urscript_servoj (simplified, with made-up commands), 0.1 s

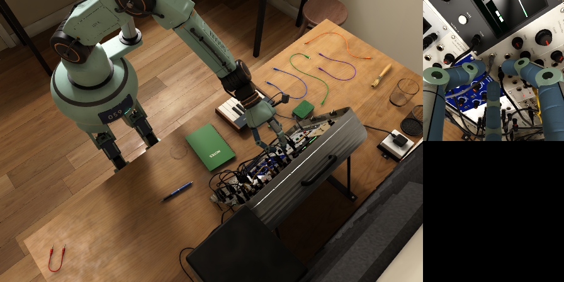R joints -31 38 98 65 -31 19, 640 273 228, 82 -1 -57, 24 -90 35, 23, tips 0 -20 147, 17 10 147, -17 10 147. Torso joints 292. Base. Camera 880 -187 1099, -39 31 -87, 66 75 -3
servoj([-0.5473, 0.6702, 1.7086, 1.1347, -0.5415, 0.3377])
rq_move(213)
set_thumb([0.000, -0.020, 0.147])
set_index([0.017, 0.010, 0.147])
set_middle([-0.017, 0.010, 0.147])
set_torso([0.292])
set_base([0.000, 0.000, 0.0000])

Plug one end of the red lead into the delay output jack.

servoj([-0.5478, 0.6694, 1.7098, 1.1367, -0.5418, 0.3366])
rq_move(212)
set_middle([-0.017, 0.009, 0.147])
